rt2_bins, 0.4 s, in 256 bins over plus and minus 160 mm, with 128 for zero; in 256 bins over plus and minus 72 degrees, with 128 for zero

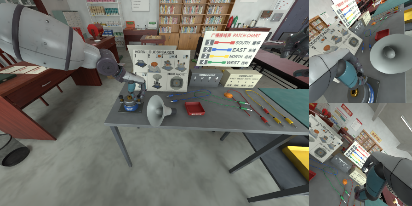R 662 -396 1143, 40 -13 -91, 91 12 39, 40, tips 22 17 145, 22 99 147, 9 54 93. L 721 175 897, 0 0 -100, -76 65 0, 14, tips 20 -40 152, 31 -74 154, 6 -76 154. Base. Camera 252 11 1273, 74 11 -66, 14 -99 0

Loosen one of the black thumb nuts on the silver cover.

0 128 128 128 128 128 128 170 128 128 128 128 128 128 128 128 128 128 127 128 129 128 164 255 128 128 128 128 128 128 128 128 128 128 128 128
